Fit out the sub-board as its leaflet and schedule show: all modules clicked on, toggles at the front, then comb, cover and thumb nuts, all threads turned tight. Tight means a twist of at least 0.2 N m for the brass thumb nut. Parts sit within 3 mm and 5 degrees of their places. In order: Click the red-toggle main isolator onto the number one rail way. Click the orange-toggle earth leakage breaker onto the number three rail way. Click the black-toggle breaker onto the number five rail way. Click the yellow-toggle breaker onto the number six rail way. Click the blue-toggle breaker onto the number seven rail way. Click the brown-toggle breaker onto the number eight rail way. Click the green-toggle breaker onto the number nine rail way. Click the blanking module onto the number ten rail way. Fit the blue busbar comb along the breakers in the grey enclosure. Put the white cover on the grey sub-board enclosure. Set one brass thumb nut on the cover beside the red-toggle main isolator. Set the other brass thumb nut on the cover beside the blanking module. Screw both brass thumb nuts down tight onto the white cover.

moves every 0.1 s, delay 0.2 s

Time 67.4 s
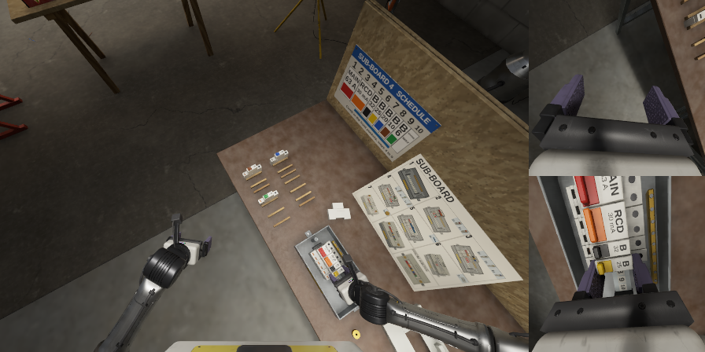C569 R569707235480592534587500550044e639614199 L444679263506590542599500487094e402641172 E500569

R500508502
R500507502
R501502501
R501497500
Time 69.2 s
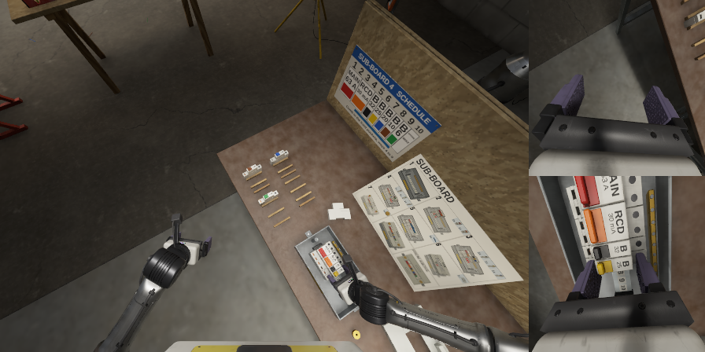C569 R569707235480592534587500550055e639614199 L444679263506590542599500487094e402641172 E500569

R494458515
R488472530e501499518
R482490545501500500500e491517524
R477499553
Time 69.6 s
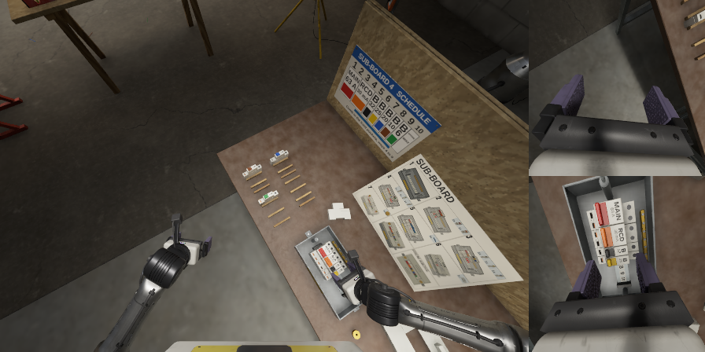C569 R567690239480592533587500550059e644607202 L444679263506590542599500487094e402641172 E500569

R478500552
R479499552
R480499552
R479499553
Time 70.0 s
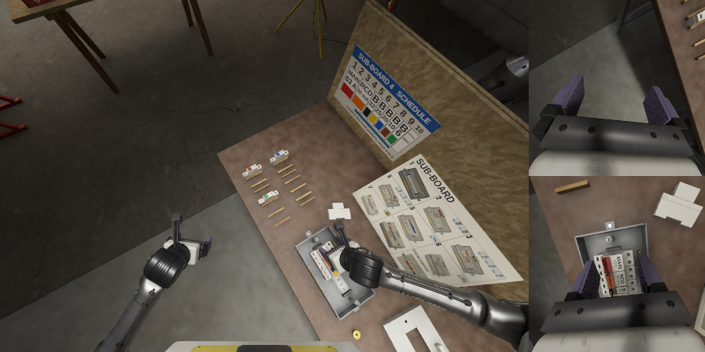C569 R558689261481592534587500550059e638616213 L444679263506590542599500487094e402641172 E500569

R479500552
R479500551e475514536
R479499551
R479499552
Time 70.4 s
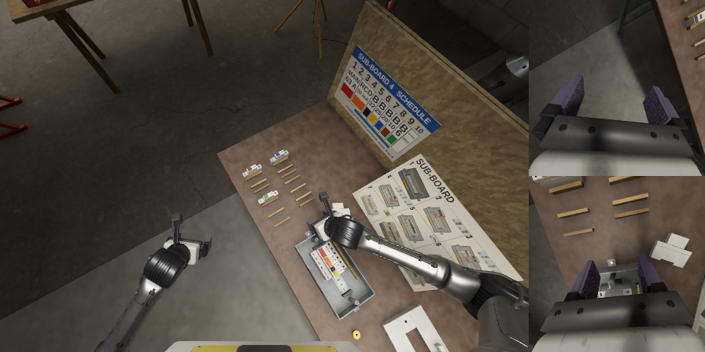C569 R549689284480592534587500550059e628625226 L444679263506590542599500487094e402641172 E500569

R479499552
R479499551501500500500
R480499551
R480499551
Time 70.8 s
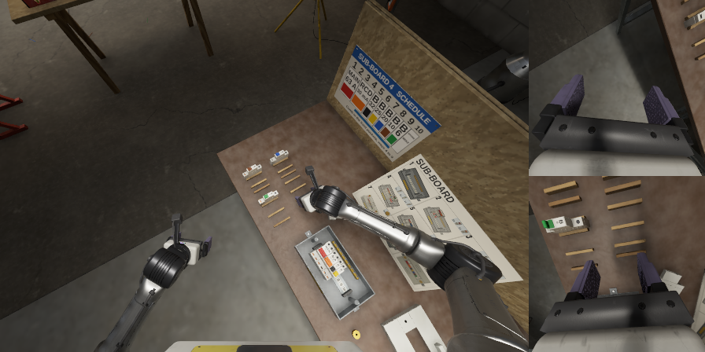C569 R539689309480592534587500550059e613631245 L444679263506590542599500487094e402641172 E500569

R479499552
R479499551e464495535
R479499551e463492535
R480499551
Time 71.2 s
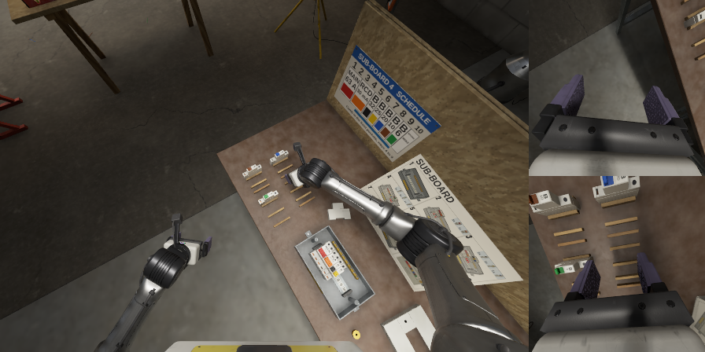C569 R531689329480592534587500550059e601631256 L444679263506590542599500487094e402641172 E500569

R480501549
R485509538
R491516523
R497514509
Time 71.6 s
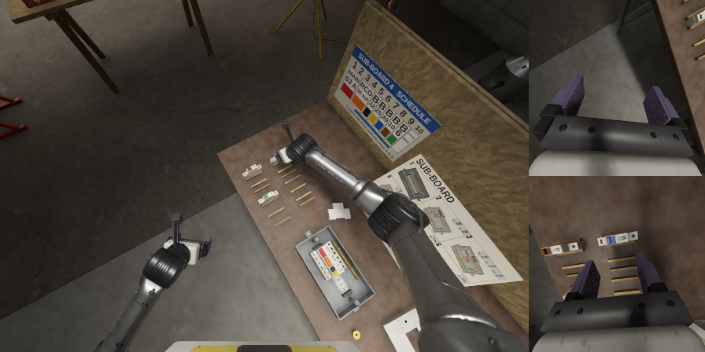C569 R523689350480592534587500550059e584627271 L444679263506590542599500487094e402641172 E500569

hold
R501501500
hold
hold
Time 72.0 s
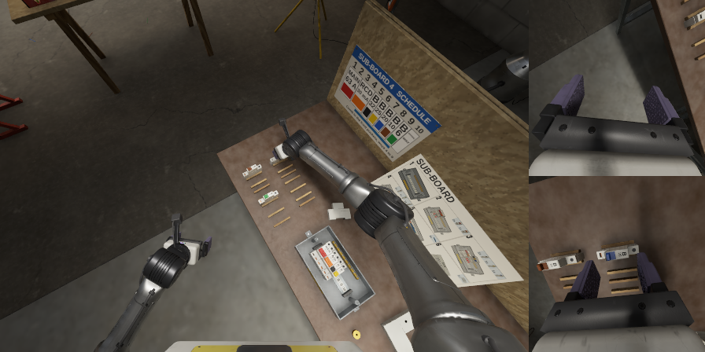C569 R521693354480592535587500550059e575626274 L444679263506590542599500487094e402641172 E500569

hold
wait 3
R499512500
R499523500
R498525499
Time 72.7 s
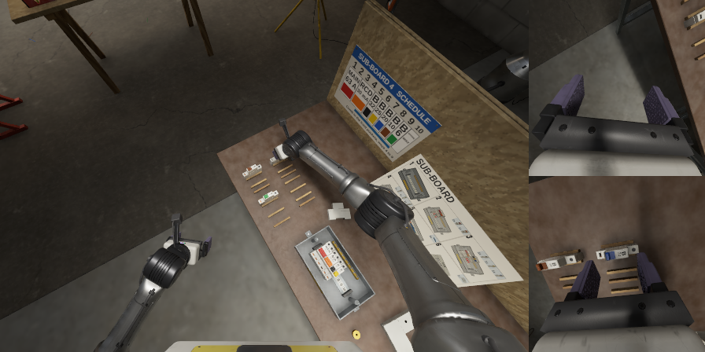C569 R521694354480592535587500550059e575627274 L444679263506590542599500487094e402641172 E500569

R499522500
R500520501
R500517500500500501470
R500510500
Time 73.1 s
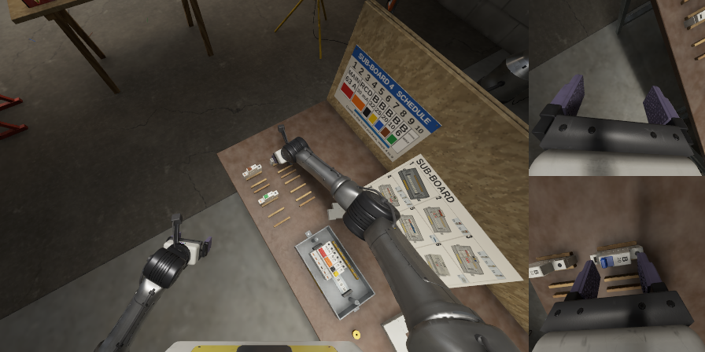C569 R521706354480592535587500550059e566628274 L444679263506590542599500487094e402641172 E500569

R500505500
hold
hold
hold
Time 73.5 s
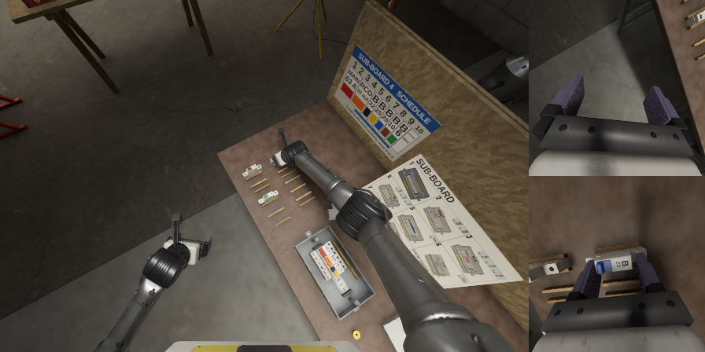C569 R521709354480592535587501550052e563629274 L444679263506590542599500487094e402641172 E500569

hold
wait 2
R500486500
R500471500
R501456501
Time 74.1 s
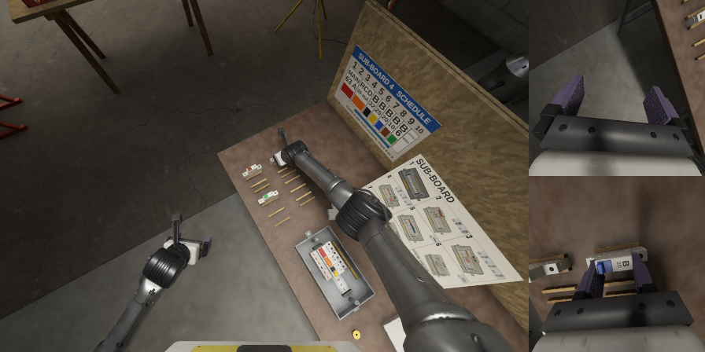C569 R521709354479592535587501550044e563629274 L444679263506590542599500487094e402641172 E500569

R501449499e534490503
R505450489e539490499
R510458476500500500500
R516477461
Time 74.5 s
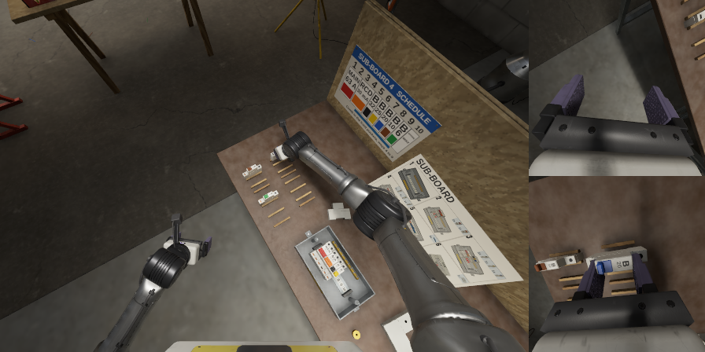C569 R521692354480592535587500550044e576627274 L444679263506590542599500486094e402641172 E500569

R519494452
R521502447
R522502447
R522502447
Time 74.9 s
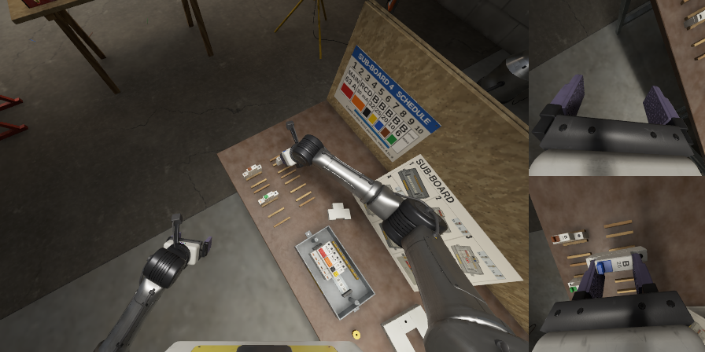C569 R527681339480592535587500550044e594627266 L444679263506590542599500486094e402641172 E500569

R521502448e536499468
R521503447e535496467
R522502448e533495465
R522502447e531493464
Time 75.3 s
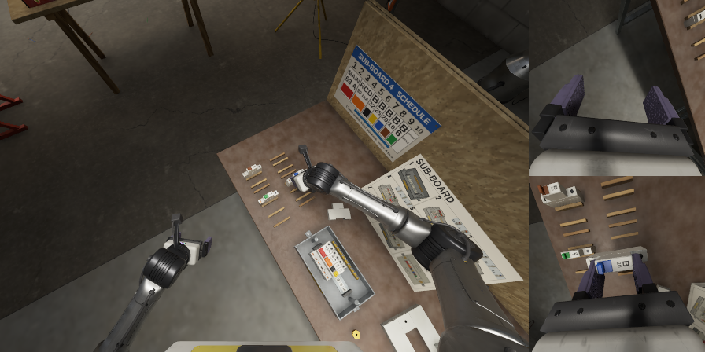C569 R536681316480591535587500550044e610629252 L444679263506590542599500486094e402641172 E500569

R521502448e530490465
R521502447
R521502448
R522502448
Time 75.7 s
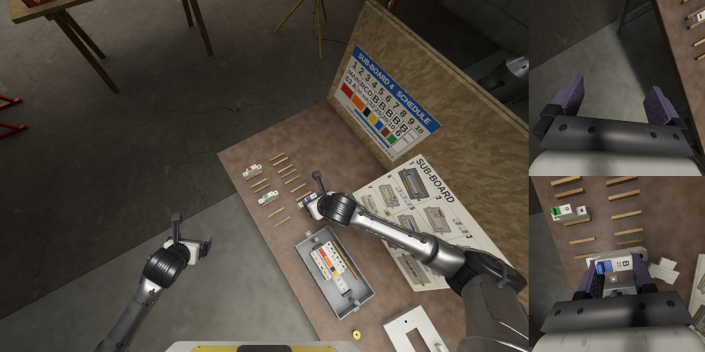C569 R546682294480591535587500550044e624625236 L444679263506590542599500486094e402641172 E500569

R522502448
R522502448
R521502448
R521501448
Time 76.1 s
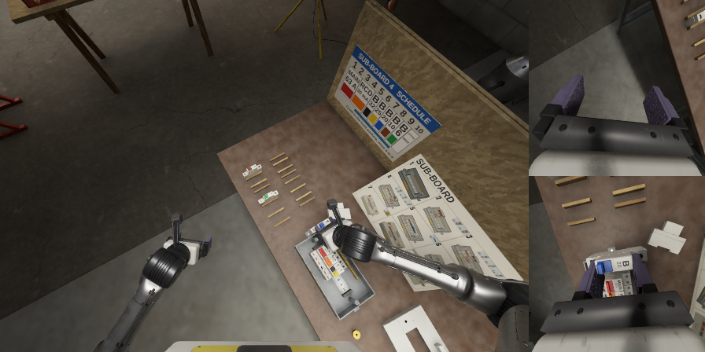C569 R555683271480591535587500550044e635618221 L444679263506590542599500486094e402641172 E500569

R521501448
R521502449e516470479
R520502452
R516501461
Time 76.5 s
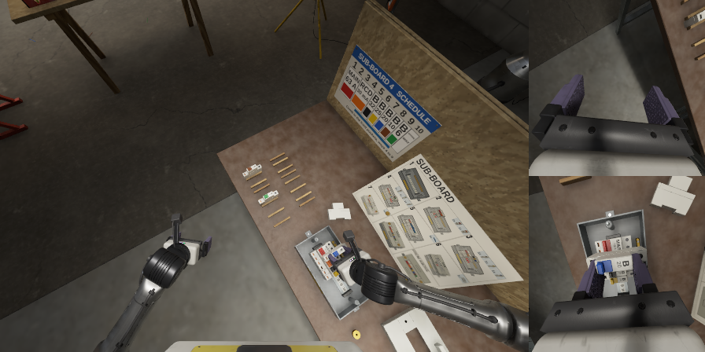C569 R564683248480591535587500550044e644607207 L444679263506590542599500486094e402641172 E500569

R511500472
R506500486
hold
hold
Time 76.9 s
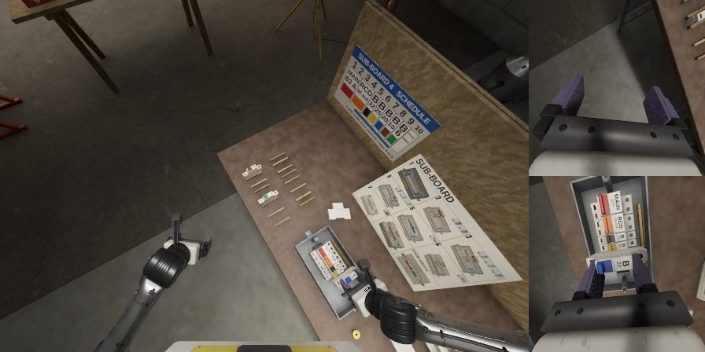C569 R571684231480591535587500550044e648598201 L444679263506590542599500486094e402641172 E500569

hold
hold
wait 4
R499512501501500500500
R499525501501500501500
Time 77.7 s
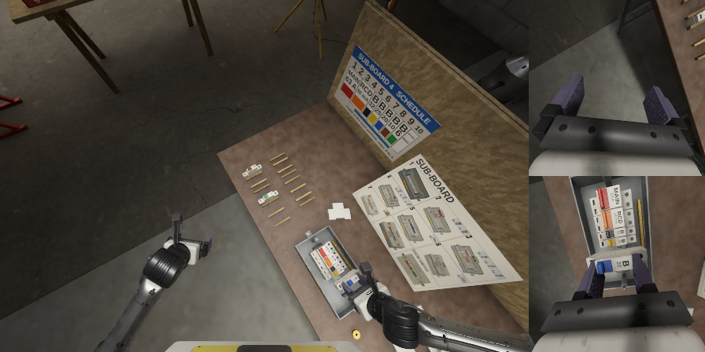C569 R572684230480592535587500550044e648597201 L444679263506590542599500487094e402641172 E500569

R499530501
R500530501
R499528502
R499525501
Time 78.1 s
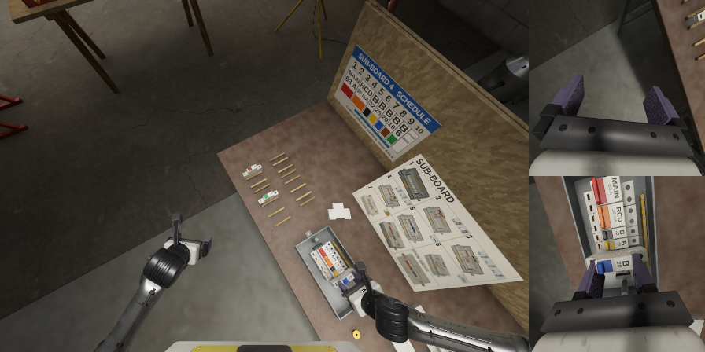C569 R571694231479591536587501550044e646603200 L444679263506590542599500487094e402641172 E500569

R500520501
R500516501501500500500
R500511501
R499508501
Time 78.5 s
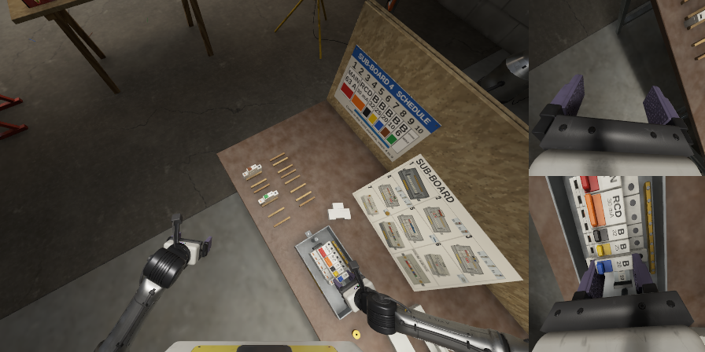C569 R571705231479591535587500550044e642610198 L444679263506590542599500487094e402641172 E500569

R499507501
R499507502
R499508502
R499509502
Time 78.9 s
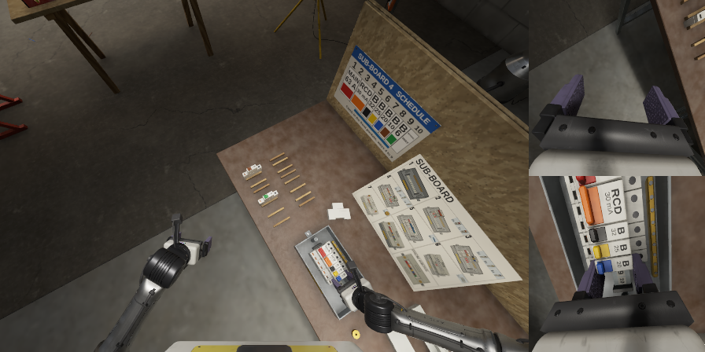C569 R571708231479591536587500550044e640612198 L444680263506590542599500487094e402641172 E500569

R499508502
hold
R500502501
R500497500
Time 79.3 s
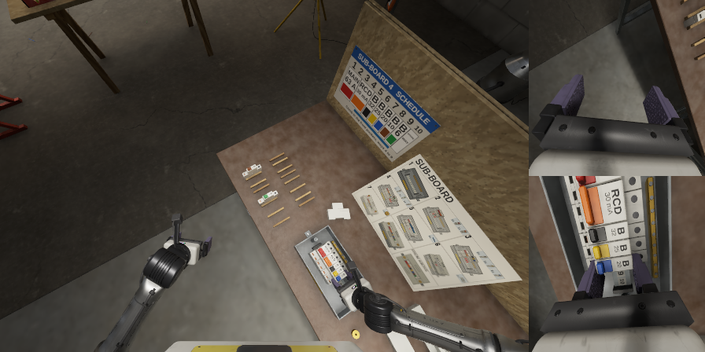C569 R571708231478590537587500550044e640612197 L444680263506590542599500487094e402641172 E500569

R500496500
hold
hold
R500498500500500500511
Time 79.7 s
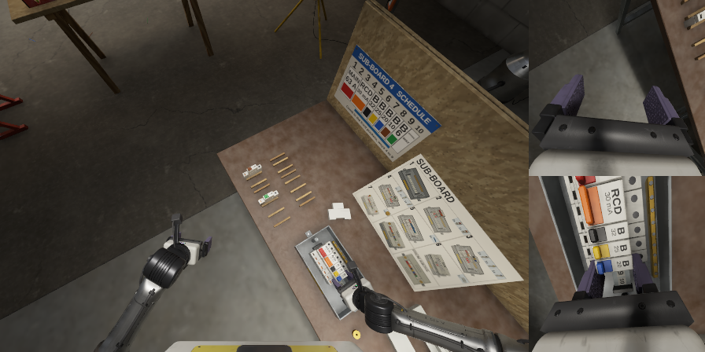C569 R571707231479591536587500550044e640612197 L444679263506590542599500487094e402641172 E500569

R500500500
hold
hold
hold
hold
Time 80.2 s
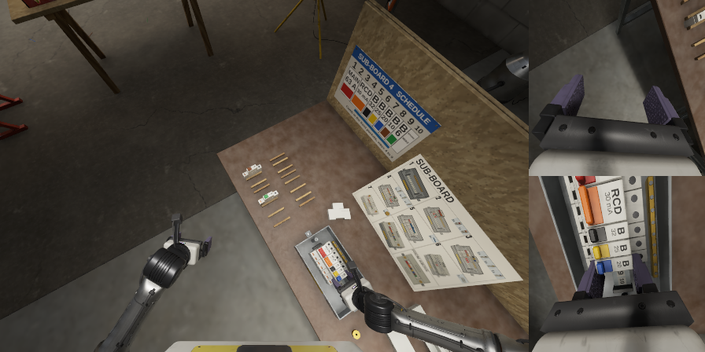C569 R571708231479591536587500550048e640612197 L444679263506590542599500487094e402641172 E500569

hold
hold
R500488500e506492506
R500474501500500500504
R499461504
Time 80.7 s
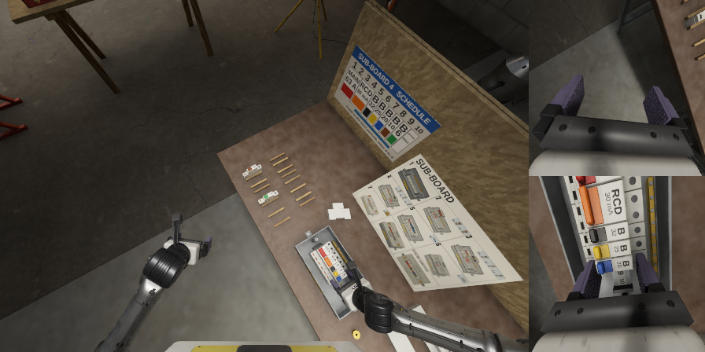C569 R571705231479591536587500550055e641611198 L444679263506590542599500487094e402641172 E500569

R493458508
R482470522499500500500
R472488536
R467498542499500499500
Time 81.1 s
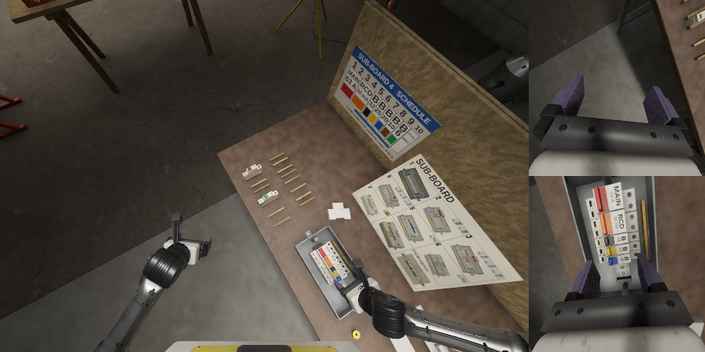C569 R569691234479591536587500550059e645604201 L444679263506590542599500487094e402641172 E500569

R467500542
R467500542
R467500543499500500500
R467499543e472528533
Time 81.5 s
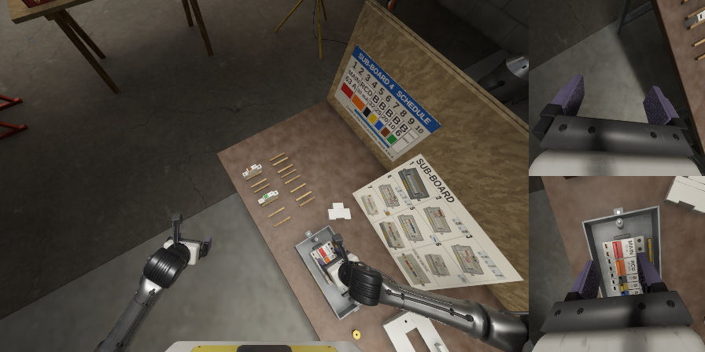C569 R555690251480592535587500550059e638616209 L444679263506590542599500487094e402641172 E500569

R468499542e471524535
R468499542499500499500e468523534
R468500542e466521533
R467500542e465517533
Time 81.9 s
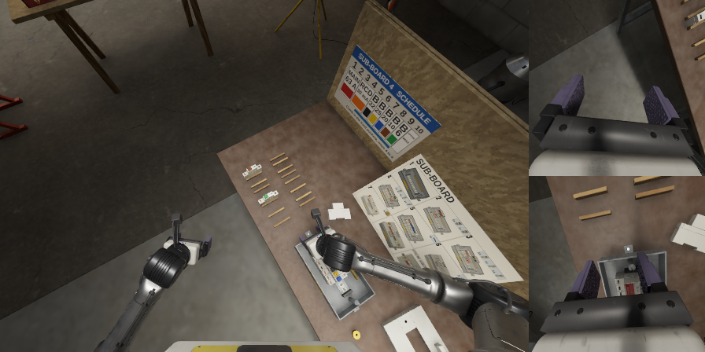C569 R541689270480592534587500550059e626629222 L444679263506590542599500487094e402641172 E500569

R468499542500500499500
R468499542499500499500
R467499542
R468499541
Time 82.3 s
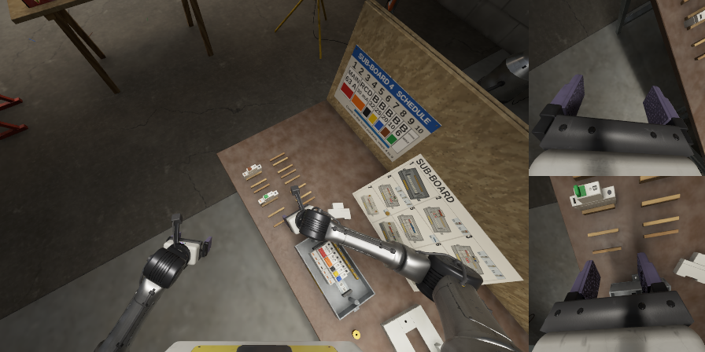C569 R527689288482593532587500550059e611637236 L444679263506590542599500487094e402641172 E500569

R468499542499500500500
R468500542
R467499542500500499500
R467499541500500499500
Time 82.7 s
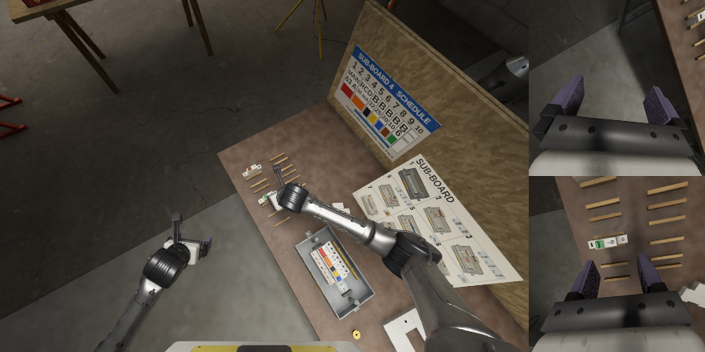C569 R513689307482593531587500550059e594639250 L444679263506590542599500487094e402641172 E500569

R468499542
R468499542499500500500e456486529
R469501540
R477509530500500499500
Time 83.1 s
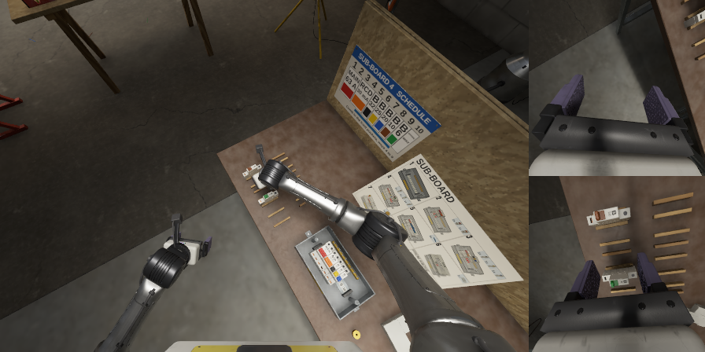C569 R499689325483594530587500550059e576637262 L444679263506590542599500487094e402641172 E500569

R487517517
R495513507
hold
R501501501
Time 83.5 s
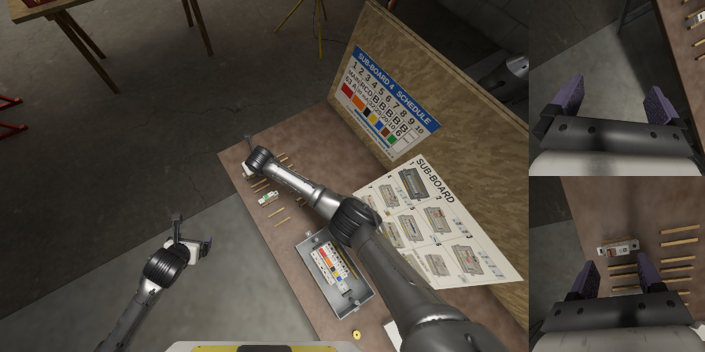C569 R490694336484594529587500550059e559632270 L444679263506590542599500487094e402641172 E500569

hold
hold
hold
hold
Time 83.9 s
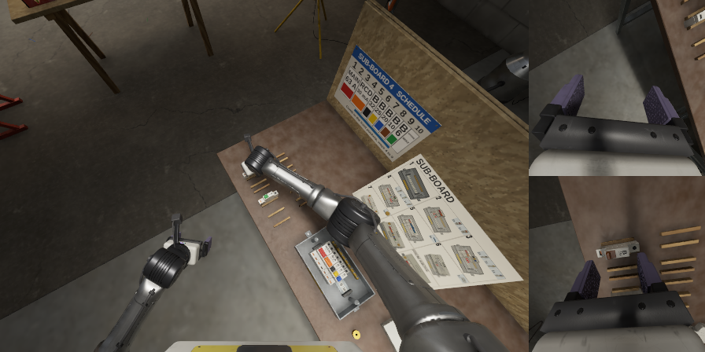C569 R490694336483594530587499550059e558632270 L444679263506590542599500487094e402641172 E500569

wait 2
R500511500
R500522500499500500500
R500526499
R500522500
R501520500
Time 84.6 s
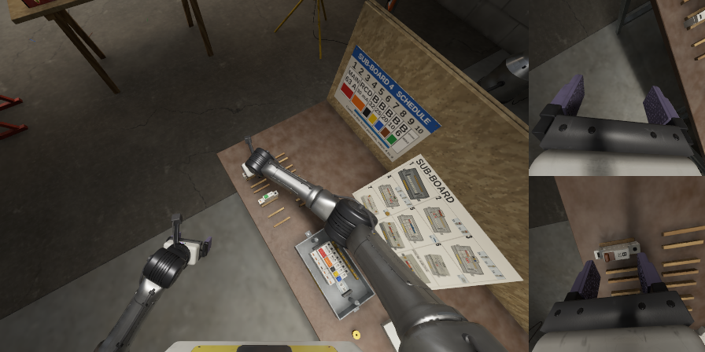C569 R490699336484594529587500550059e556633269 L444679263506590542599500487094e402641172 E500569

R500517500500500500470
R500511500
R499504500
R500501500
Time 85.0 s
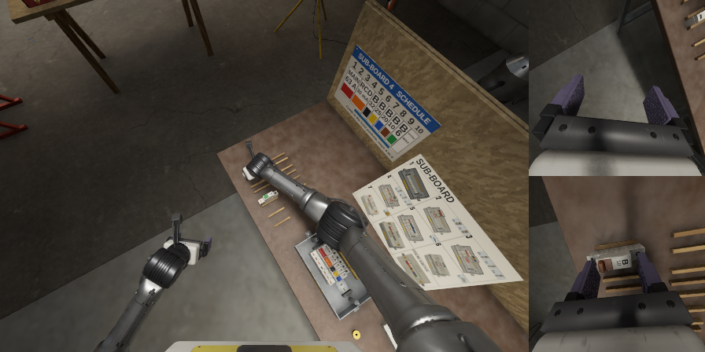C569 R491708336484594529587500550059e550633268 L444679263506590542599500487094e402641172 E500569

hold
hold
hold
hold
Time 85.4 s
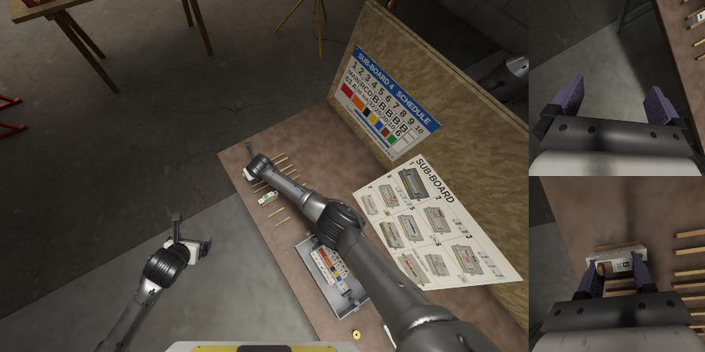C569 R490709336483594529587500550044e549633268 L444679263506590542599500487094e402641172 E500569

R500487500
R500473500
R500459501e523496507
R501451499e525493509
R506450493
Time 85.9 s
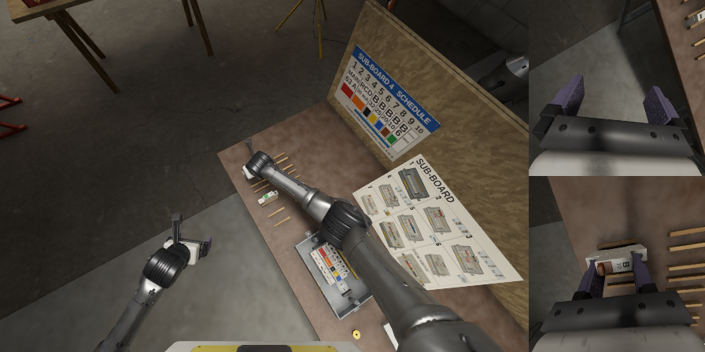C569 R490701336484594529587500550044e553633269 L444679263506590542599500486094e402641172 E500569

R512456484
R522475472
R529491462
R533500456
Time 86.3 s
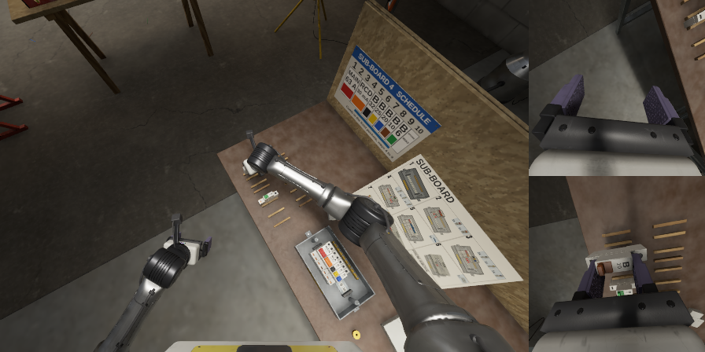C569 R494682331483594529587500550044e565632270 L444679263506590542599500486094e402641172 E500569

R533501456
R533501457
R533502457e542503473
R533502456e541500472
